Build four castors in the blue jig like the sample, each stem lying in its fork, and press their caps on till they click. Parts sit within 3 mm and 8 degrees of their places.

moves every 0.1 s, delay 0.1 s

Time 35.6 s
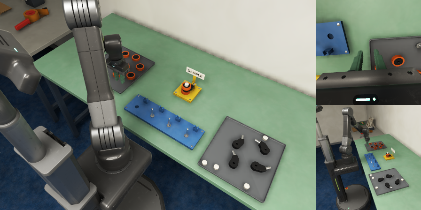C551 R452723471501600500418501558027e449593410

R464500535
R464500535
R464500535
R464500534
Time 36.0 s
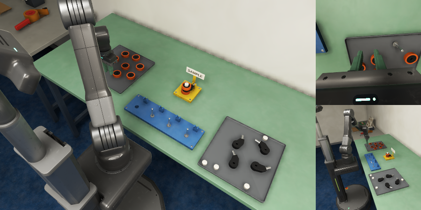C551 R436724487501600500418501558027e441599420

R467502532
R471504528
R479505519
R488506511
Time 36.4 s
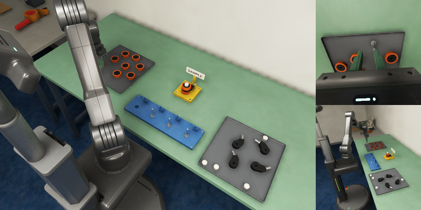C551 R420725501501600500418501558027e432607430

R495504505
hold
hold
hold
hold
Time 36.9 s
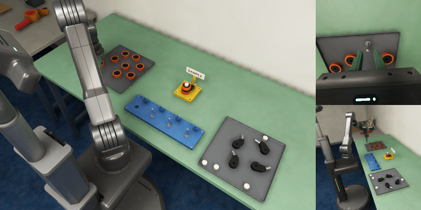C551 R419727502500600500418500558027e431609432

hold
R501498498
hold
R501498498
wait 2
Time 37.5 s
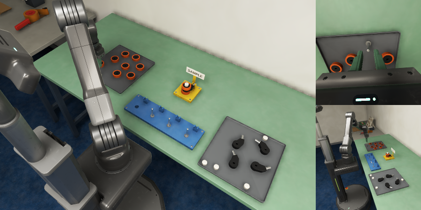C551 R419726502500600500418500558027e431608432

R501507499
R501515499
R501521499
R501522499
R500517499
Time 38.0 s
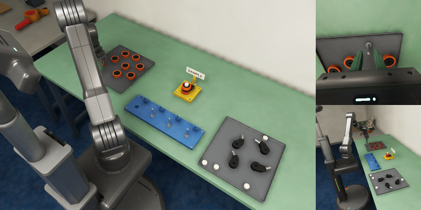C551 R419732502501600500418501558027e430611434

R500510499500500500473
R500504499
R501501499
hold
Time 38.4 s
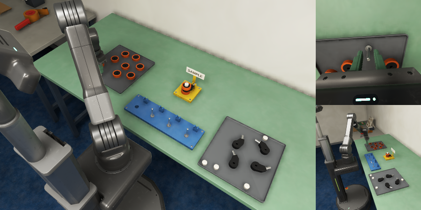C551 R419738502501600500418501558023e429613437

hold
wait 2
R500491499
R502481497
R511476487
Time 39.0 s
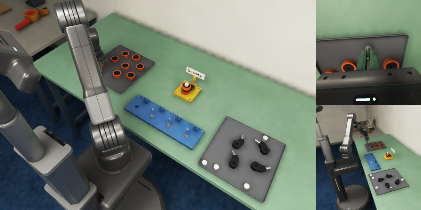C551 R420735502501600500418501558007e430611435

R522477476
R530483467
R535490462
R537495460500500500500
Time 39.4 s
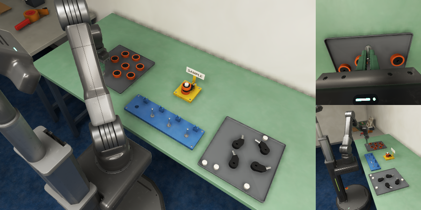C551 R430727491500600500418500558007e437602424

R537497459
R537498459
R538498460
R538498460
